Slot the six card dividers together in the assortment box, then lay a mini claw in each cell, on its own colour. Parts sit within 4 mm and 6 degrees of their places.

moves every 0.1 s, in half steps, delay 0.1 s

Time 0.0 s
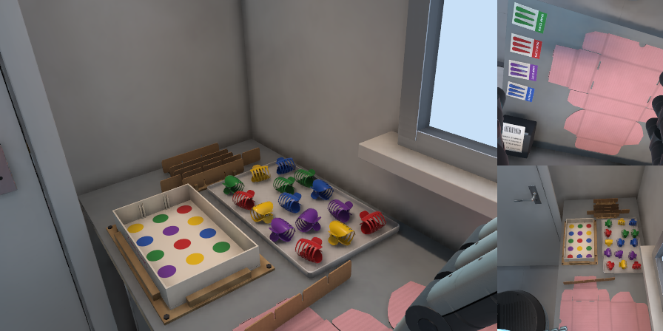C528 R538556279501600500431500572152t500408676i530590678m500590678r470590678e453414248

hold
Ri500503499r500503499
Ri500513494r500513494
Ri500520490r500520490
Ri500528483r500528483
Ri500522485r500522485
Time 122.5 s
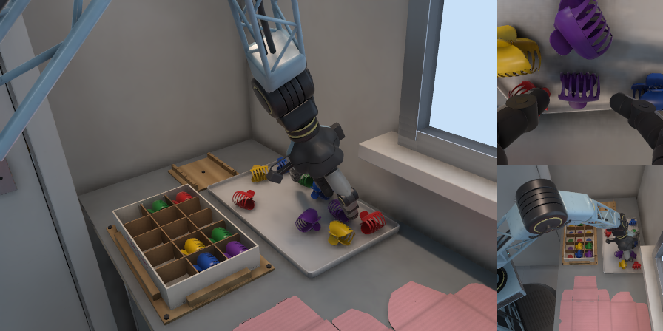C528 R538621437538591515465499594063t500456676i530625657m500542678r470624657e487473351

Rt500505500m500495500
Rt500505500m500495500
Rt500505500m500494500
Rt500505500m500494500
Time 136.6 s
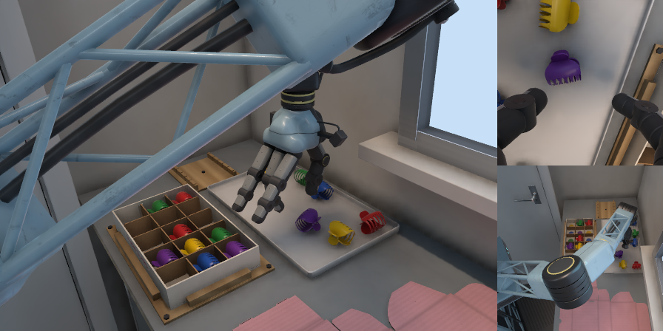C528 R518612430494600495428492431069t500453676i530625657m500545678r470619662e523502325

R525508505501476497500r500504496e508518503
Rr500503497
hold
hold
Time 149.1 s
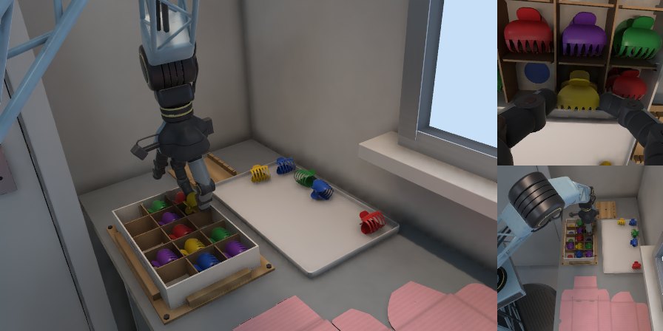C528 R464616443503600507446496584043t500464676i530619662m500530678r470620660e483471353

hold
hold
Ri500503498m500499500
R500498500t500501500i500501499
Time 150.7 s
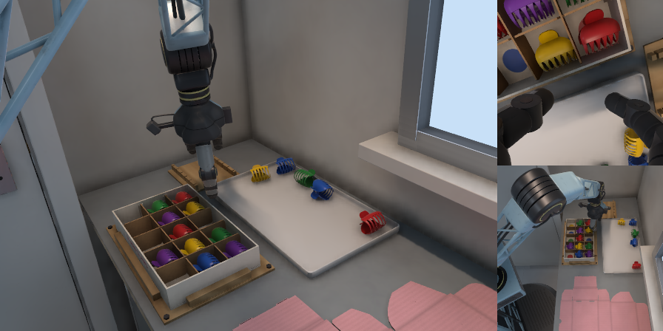C528 R474611454504600506496495600054t500460676i530624657m500537678r470624658e480472359

R565500579506604499500
R566502578506602499500i500502498
R564506578507600496500i500503497
R559508573506594495500
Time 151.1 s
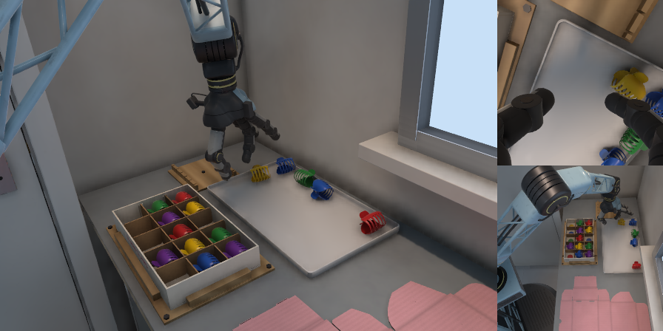C528 R488611471506600505565492575054t500460676i530622659m500537678r470624657e476479371

R543510554504570496500
R528510533503540496500i500504496e493528530
R515506512503518496500
R504502504
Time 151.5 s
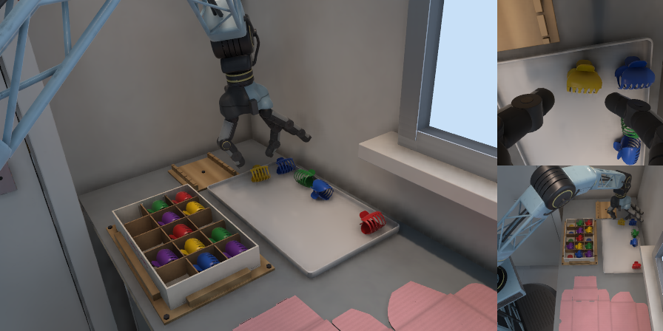C528 R497613482510599503594489533054t500460676i530622659m500537678r470624657e471486382

hold
hold
R498510501
R495520503500500500500
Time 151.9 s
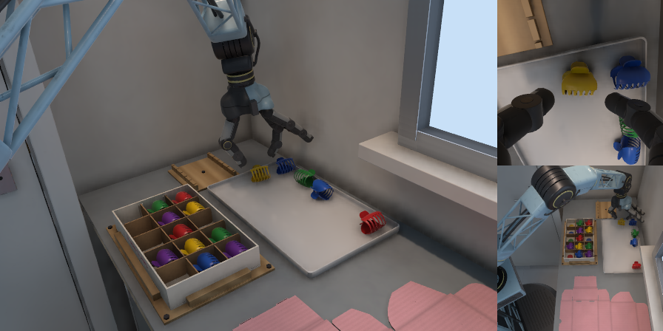C528 R498613483511599504594488531054t500460676i530622659m500537678r470624657e471487382

R497532504
R501534502
R504528500
R504522498
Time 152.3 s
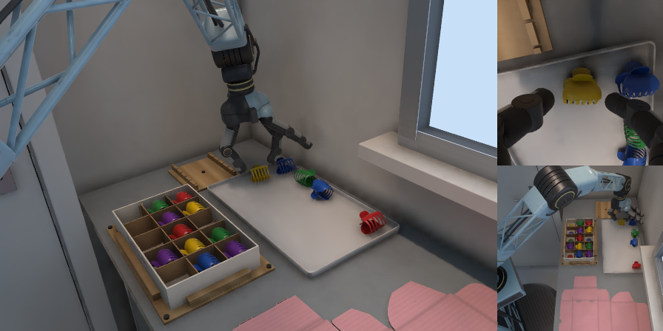C528 R497619484511599504595488531054t500460676i530622659m500537678r470624657e471489384

R502512499
hold
hold
hold
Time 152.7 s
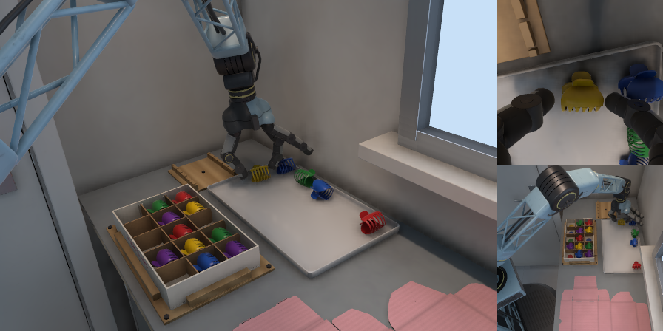C528 R498622483511599504595488530054t500460676i530622659m500537678r470624657e472491385

hold
R503498501t500502500i500503498m500498500
R505498502t500505500m500494500
Rt500505500
Rt500505500m500494500
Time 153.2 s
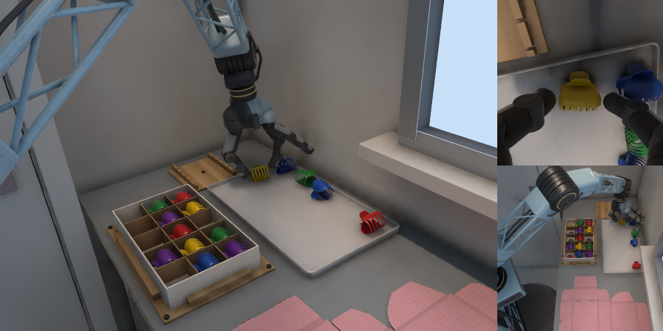C528 R498622484511599504594488531048t500463676i530624658m500534678r470624657e472491385

Rt500505500m500494500
Rt500501499m500498499
Ri500498502r500498502
Ri500497503r500497503
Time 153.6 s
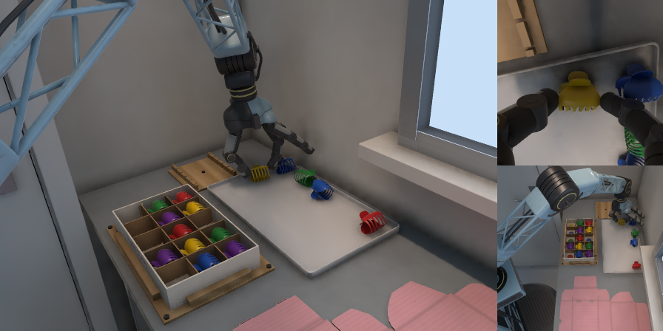C528 R498622484511599504595488530043t500465676i530625657m500532679r470624657e472491385

Rt500501500i500497503
R500496500i500497502r500498502
R497480499i500499501
R494458496i500499500r500499501
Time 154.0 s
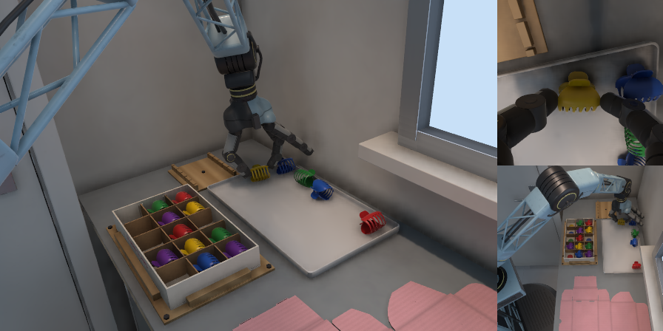C528 R498621484511599504595488531043t500465676i530621660m500532678r470621660e472491385

R478436487500488500500
R458428474500472500500i500499501e493444454
R429448453500446500500
R407478435498426501500
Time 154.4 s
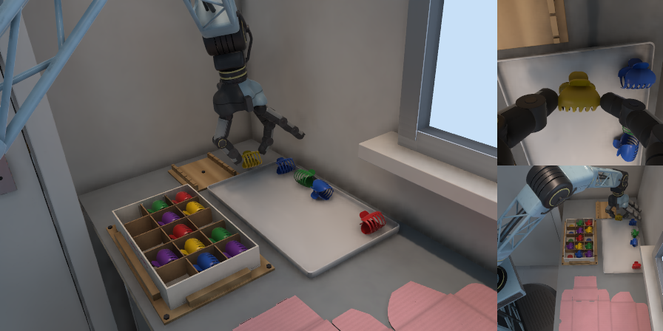C528 R492609480511599506589488543043t500465676i530621660m500532678r470621660e470483379

R392498424498414501500i500499500
R390500424499410503500i500501499
R389500422499408503500i500500499e511462443
R390500424499408503500e516470447
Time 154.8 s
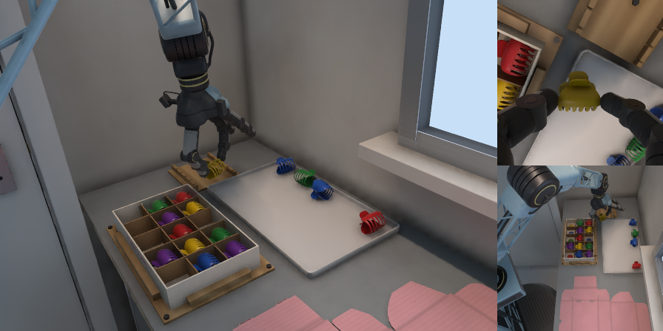C528 R470608465506599511548487587043t500465676i530621660m500532678r470621661e468470367

R388500424499410503500e517476453
R388500424497410504500e516484461
R391500425496412502500e517492467
R399504432499416503500
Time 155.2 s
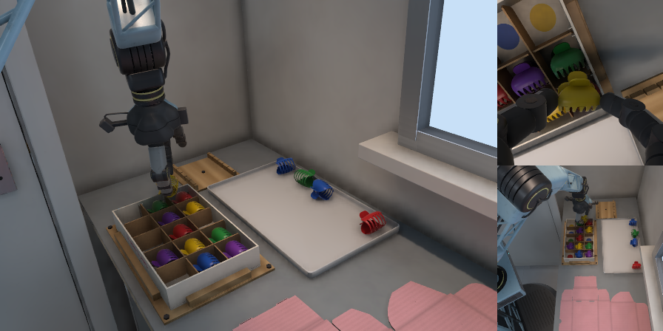C528 R447608449499599512485488598043t500465676i530620660m500532678r470621661e470464357

R426504450499438503500
R455506469499462503500i500500501
R480504488496484502500
R494502496
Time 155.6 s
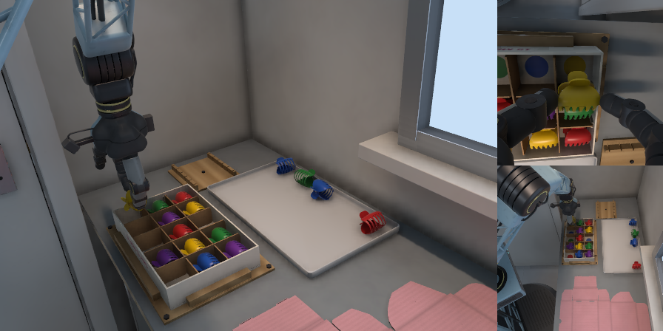C528 R433609439495599511448488584043t500465676i530621660m500532678r470621661e472463353

hold
hold
R499500498502500504500i500500499
R499502498504500504500
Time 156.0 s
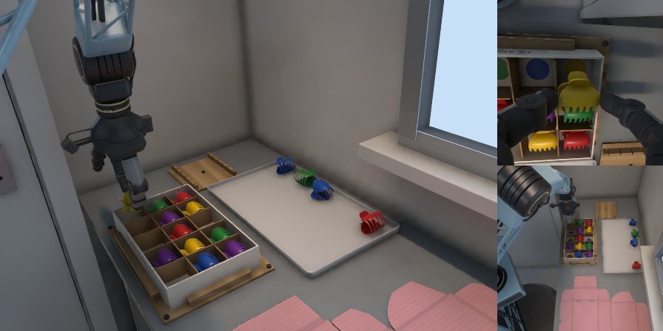C528 R433609439494599510448489585043t500465676i530620661m500532678r470621661e473464353

R499514498505500506500i500500499
R499524498505500506500
R500530500
R502526499
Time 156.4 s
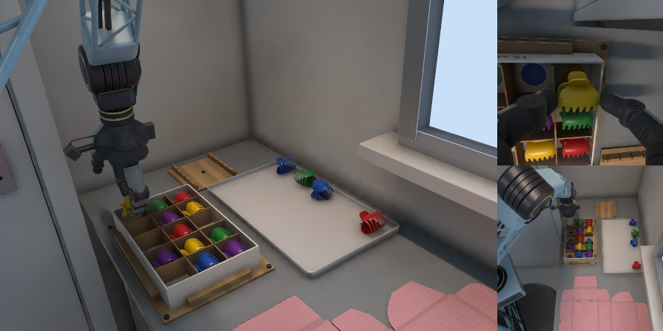C528 R433612439490599513448484584043t500465676i530619660m500532678r470621661e475465353

R500518500
hold
hold
hold
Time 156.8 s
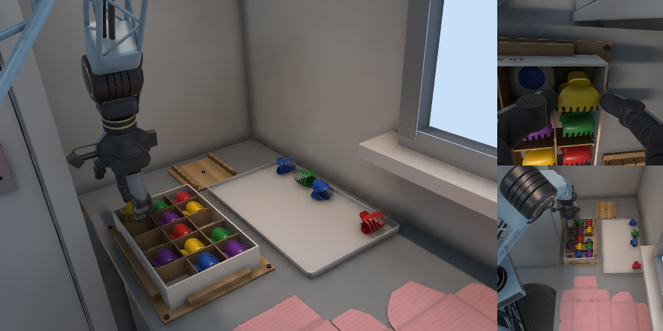C528 R433615439490599513448483584043t500465676i530620660m500532678r470621661e476467355

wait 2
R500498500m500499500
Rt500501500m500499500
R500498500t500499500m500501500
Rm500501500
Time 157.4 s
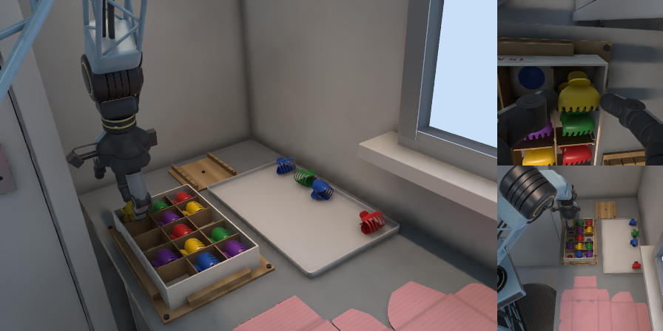C528 R433615439490599513448483584043t500465676i530620660m500532678r470621661e476466355

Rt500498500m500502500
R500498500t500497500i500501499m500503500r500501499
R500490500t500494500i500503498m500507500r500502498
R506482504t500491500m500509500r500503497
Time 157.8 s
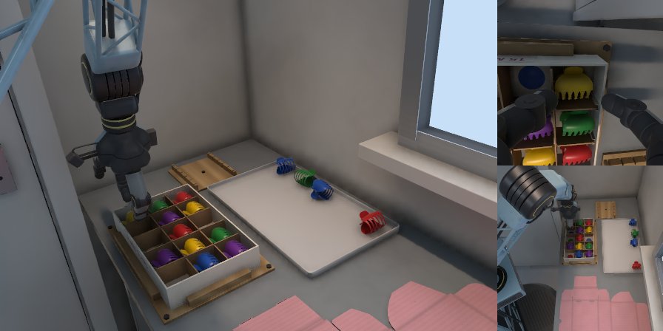C528 R433615439490599513448483584047t500464676i530620660m500534678r470621660e476466355

R530480519499502498500t500490500i500503498m500510500r500503497
R558484536498504496500i500502499e525514496
R585492553497506495500i500502499e535526507
R602498565499506494500e539536514
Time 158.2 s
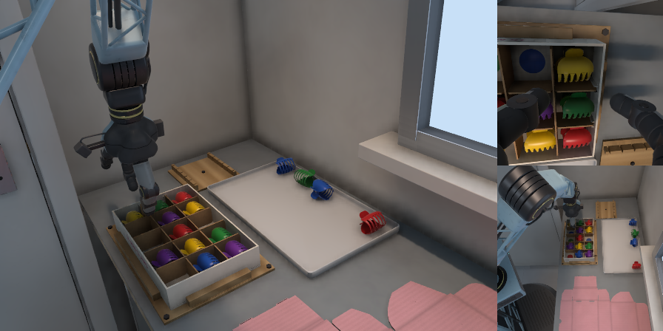C528 R438611443491599513449485585066t500454676i530624657m500544678r470624657e478467353

R612500571499508494500e535540520
R615500572498508492500e532542524
R614500570498508492500
R612500571498506492500
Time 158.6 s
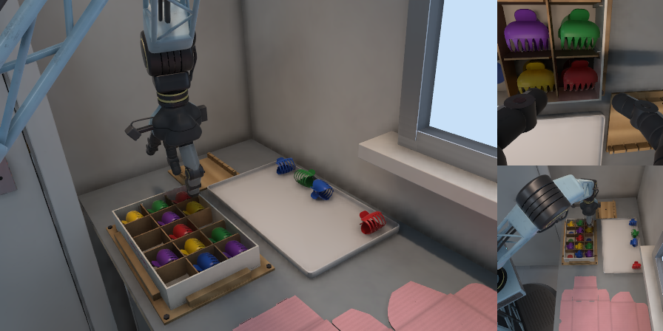C528 R461611457496599511453488588069t500453676i530624658m500545678r470624657e486475357

R613500573500506491500
R613500573500508491500e521552537
R613500573498508492500e520558539
R613502573498508492500e516562546
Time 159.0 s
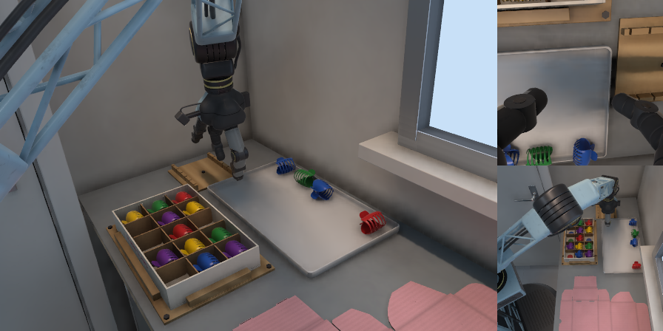C528 R485611471501600510457492590069t500453676i530624658m500545678r470624657e491486364

R610506572500508491500e511564548
R603514567500506491500e507568550
R577520551499504494500e503558541
R548520532499502494500e501540529
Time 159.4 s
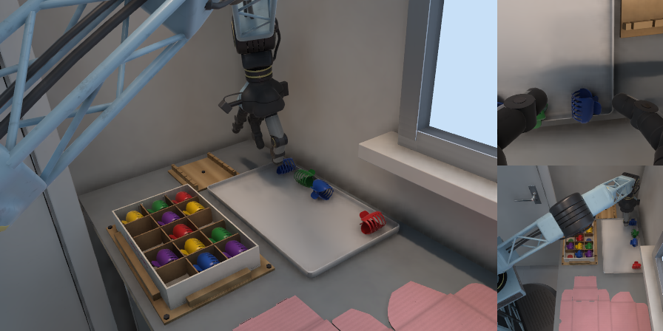C528 R507612486506600508462495592069t500453676i530624658m500545678r470624657e495500373

R521512514
hold
hold
hold
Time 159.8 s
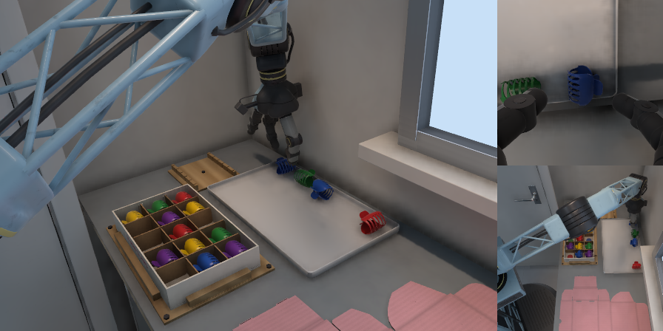C528 R514615490508599507463497593069t500453676i530624658m500545678r470624657e495506378

hold
R502526504500494500500t500502500m500498500
R505552506500488500500t500505500m500495500
R505556506500490500500
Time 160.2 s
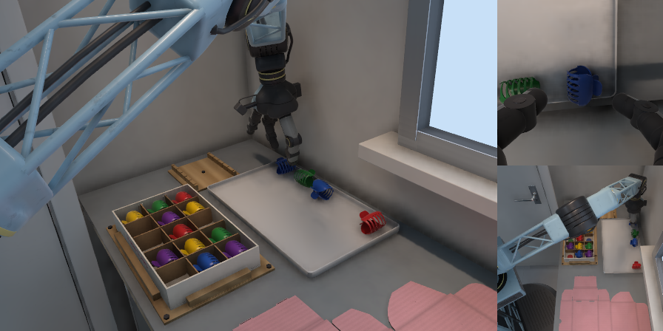C528 R514616490508599507461497592069t500453676i530624658m500545678r470624657e495507378

R502534504t500505500m500495500
R499510503t500505500m500495500
R500504500t500505500m500495500
Rt500505500m500495500
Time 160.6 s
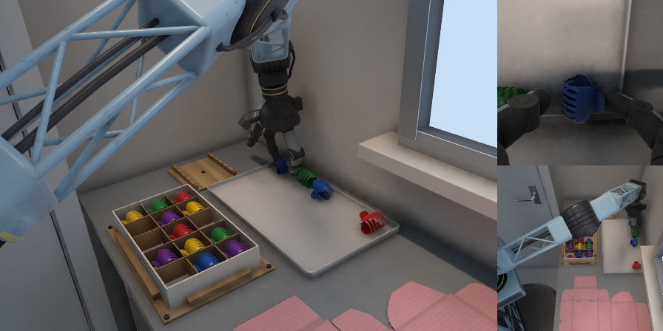C528 R515624491508599507457497590058t500458676i530624658m500539678r470624657e496512380

Rt500505500m500495500
Rt500505500m500495500
Rt500505500m500495500
Rt500505500m500495500
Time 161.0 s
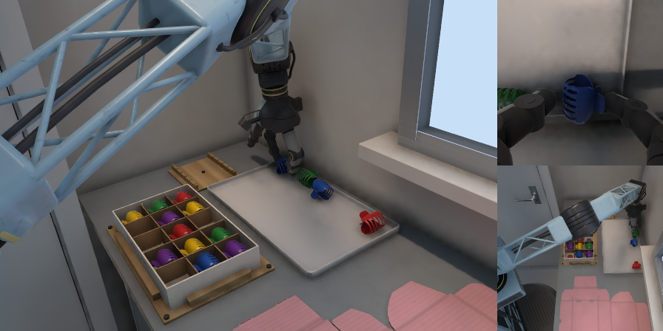C528 R515624491508599508457497590047t500463676i530624658m500533678r470624657e496511380

Rt500505500m500495500
Rt500505500m500495500
Rt500505500m500495500
R500498500t500505500m500495500
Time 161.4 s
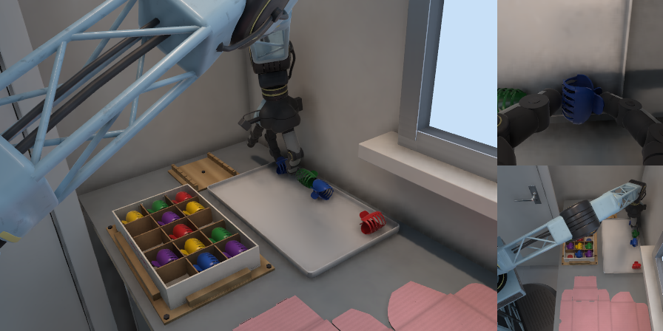C528 R515624491508599508457497590035t500469676i530624658m500527678r470624657e496511380

R499494498t500501499m500498499r500500501
R496496493i500499500r500498502
R490498480t500500499i500499501r500497503
R477500460r500497503
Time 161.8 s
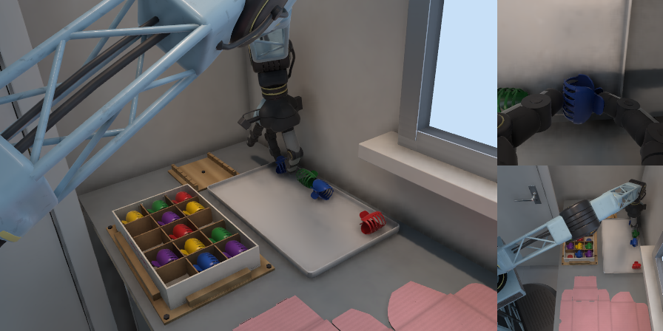C528 R514624491508599508457497590033t500470676i530623658m500527678r470624657e496511379

R468496440
R462496429i500501499m500499500e507446452
R464498433r500500499
R475500450
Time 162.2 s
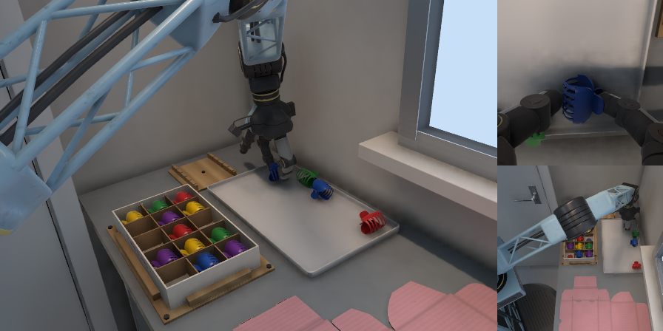C528 R509624480509599508457497590033t500470676i530623659m500526678r470621660e497501372

R483500471i500499500r500501499
R494504488i500499501
R498506496i500498501
hold
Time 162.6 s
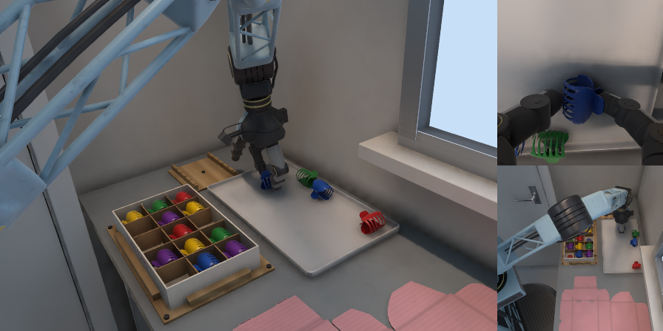C528 R505624473508599508457497590034t500470676i530621660m500527678r470618663e496496368

hold
hold
Rm500499500r500501499
Rt500500499m500499500r500501500
Rt500499500m500501500
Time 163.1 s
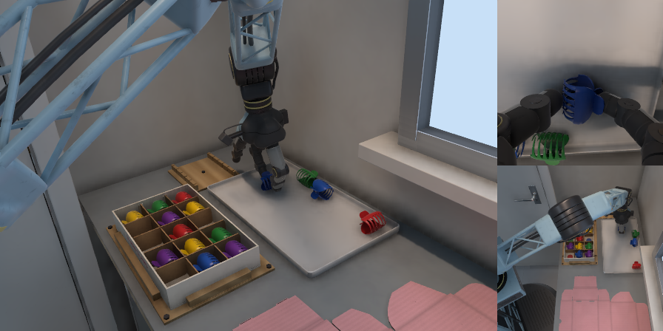C528 R505625473508599508457497590034t500470676i530620661m500527678r470619662e497496368

Rr500501499
Rt500498500m500502500r500500501
Rt500497500i500501500m500504500r500501500
Rt500494500i500503498m500507500r500503498
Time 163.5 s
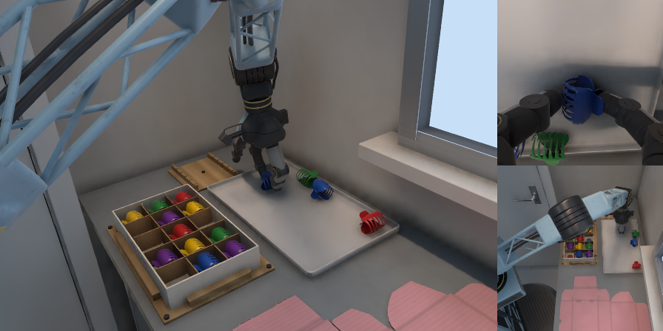C528 R505625473508599508457497590035t500469675i530620661m500528678r470620661e497496368

Rt500491501i500503498m500509500r500504496
Rt500489501i500503498m500511500r500504496
Rt500488500m500511500r500503497
Rm500509500r500505496
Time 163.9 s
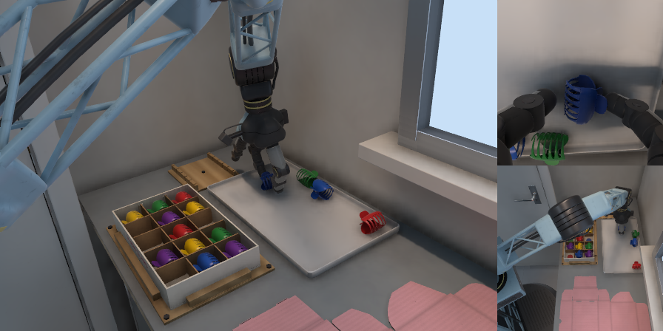C528 R505625473508599508457497590053t500461676i530624658m500537678r470620661e497496368

Ri500502498
hold
Rt500499500
hold
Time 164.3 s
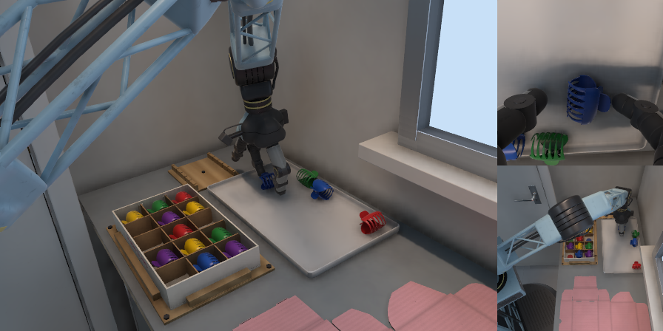C528 R505625473508599508457497590069t500452676i530623659m500545678r470625657e497496368

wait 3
R500492500
R499480498
R499464498500498500500
R499454498501494502500
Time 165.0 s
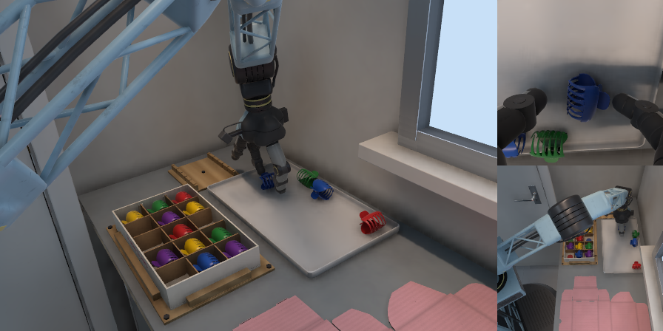C528 R505623472508599508457497590070t500452676i530623659m500545678r470625657e496495368

R500452500502476504500
R503456501501450506500e533506463
R506466499501430506500e547526465
R507482501500422509500e551542472
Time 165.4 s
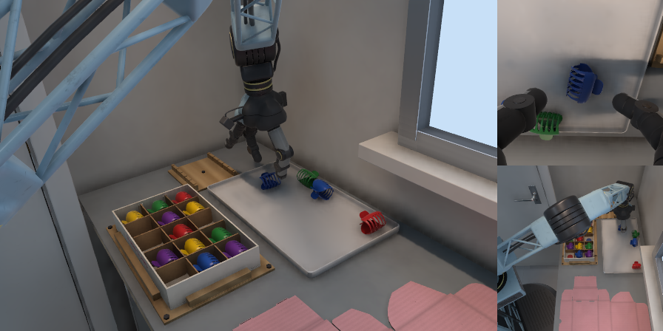C528 R504613472505599510441495581070t500452676i530623659m500545678r470625657e499493362

R504496503500420509500e549552482
R504500504497420508500
R504502503497418508500
R504500503496418506500e527558509
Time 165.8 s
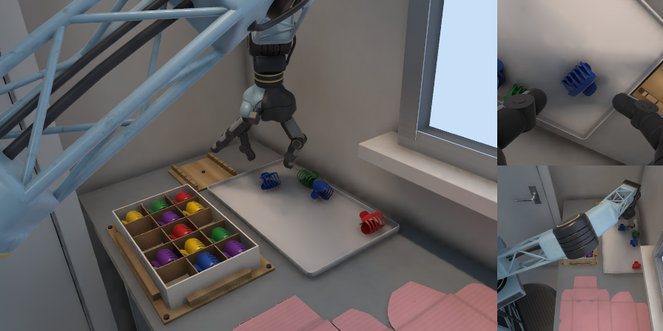C528 R505611473494599508407491536070t500452676i530623659m500546678r470625657e508502358

R504504503495420507500
R504506504494420505500
R500508504494426505500
R499510503495444503500e499538525
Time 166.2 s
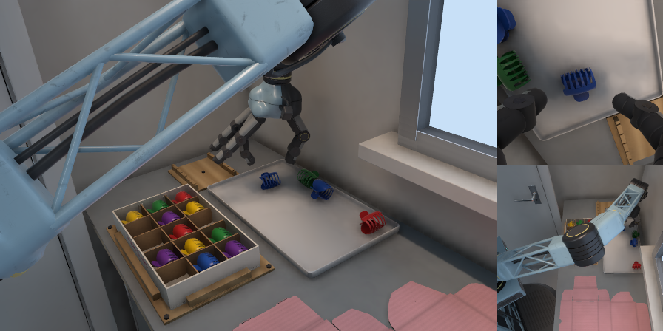C528 R506612473487599499403487479070t500452676i530623659m500546678r470625657e512514361

R498510501496466502500
R500508500497484499500
R500502500499496498500
hold
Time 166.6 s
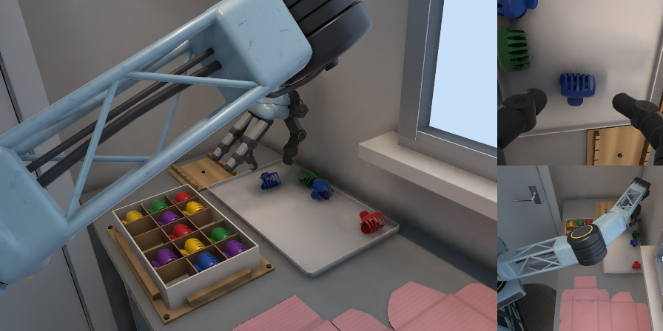C528 R506613473486599493414484452070t500452676i530623659m500546678r470625657e512520365

hold
R492526502507512487500t500503500i500502498m500497500
R483550506512520478500t500505500m500495500
R484546504509516482500m500495500
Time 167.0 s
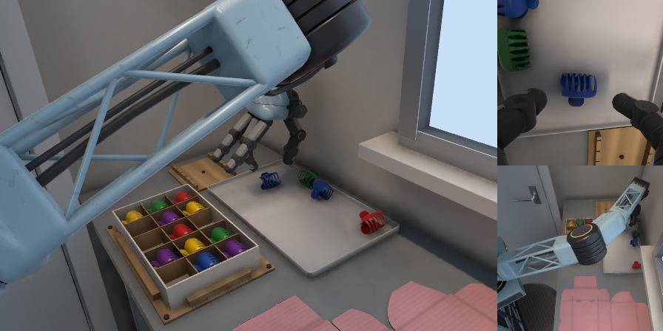C528 R506615473490599494412488455069t500453676i530623659m500545678r470625657e512518365

R493526504t500505500m500495500
R500510500t500505500m500495500
Rt500505500m500495500
Rt500505500m500495500
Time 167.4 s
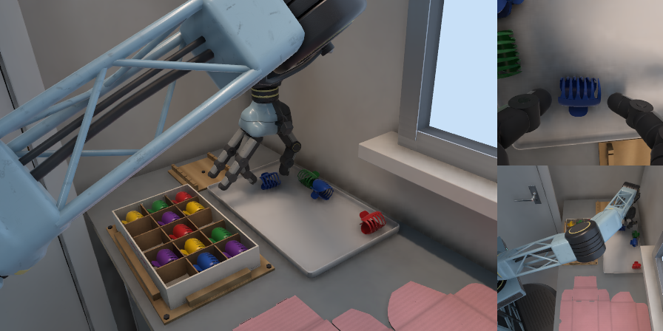C528 R504622474497600499408497461058t500458676i530622659m500539678r470625657e511516366

R500500500t500505500m500494500
Rt500505500m500494500
Rt500505500m500494500
Rt500505500m500494500
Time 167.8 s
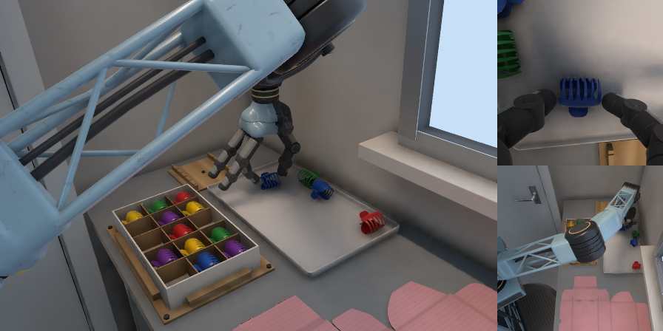C528 R504622474497600499408497461046t500463676i530622659m500533678r470625657e511516365

Rt500501500i500502498m500498499r500499501
Ri500501499r500498502
R500496500
R500478500i500501499
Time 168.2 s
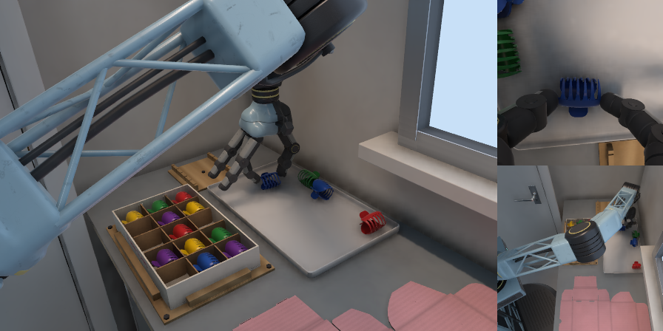C528 R504622474497600499408497461043t500465676i530621660m500531678r470624657e511516365

R500456500502502499500
R497434495502516499500e495464482
R494430488500532500500
R488452481500554500500
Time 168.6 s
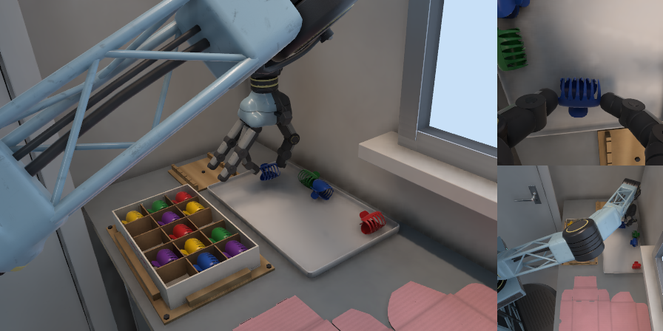C528 R504614474498600500406498465044t500464676i530620661m500531678r470623659e510512363

R483480475502572499500
R479496472502582499500e485450479
R480500470502582499500
R478500471502582499500
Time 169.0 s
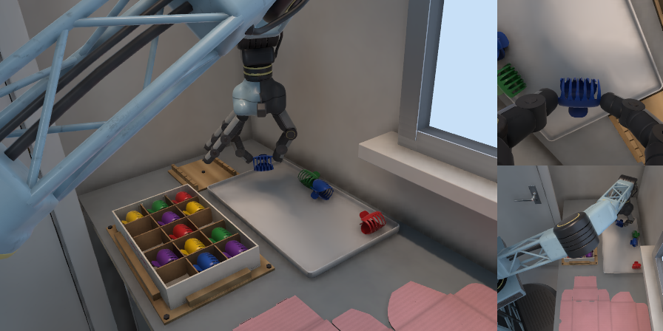C528 R501608469498600502401498511044t500464676i530620662m500531678r470623659e507501359

R478500471502584499500
R478498471502584499500e464448491
R479500472502584499500e462450492
R479500472501584497500e456452497
